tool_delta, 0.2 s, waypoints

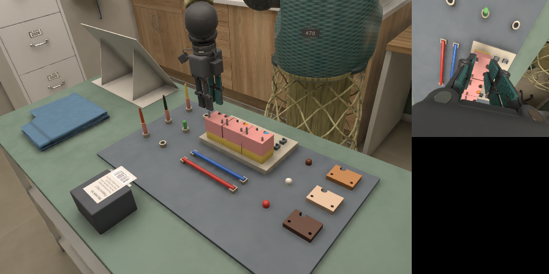R -32 458 825, 1 100 -1, 70 0 72, 29. Base. Camera 618, -6 58 81, 100 10 0

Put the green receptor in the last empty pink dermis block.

R535493503500501500500
